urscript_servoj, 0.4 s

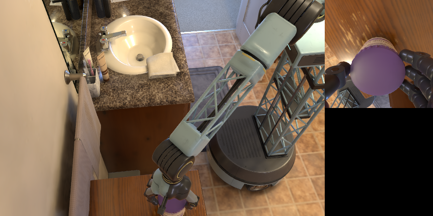R joints -51 65 -14 60 17 56 65, 681 664 217, 0 1 -100, 87 -49 0, 93, tips 0 -61 176, 30 43 178, 0 55 179, -30 49 178. Torso joints 819. Camera 739 998 1177, -6 -59 -81, -99 10 -1
servoj([-0.8982, 1.1304, -0.2394, 1.0388, 0.2950, 0.9695, 1.1392])
rq_move(100)
set_thumb([0.000, -0.061, 0.176])
set_index([0.030, 0.043, 0.178])
set_middle([0.000, 0.055, 0.179])
set_ring([-0.030, 0.049, 0.178])
set_torso([0.819])

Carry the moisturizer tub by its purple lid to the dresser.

servoj([-0.8989, 1.1297, -0.2407, 1.0444, 0.2953, 0.9672, 1.1432])
rq_move(55)
set_thumb([0.000, -0.075, 0.176])
set_index([0.030, 0.069, 0.178])
set_middle([0.000, 0.071, 0.178])
set_ring([-0.030, 0.068, 0.178])
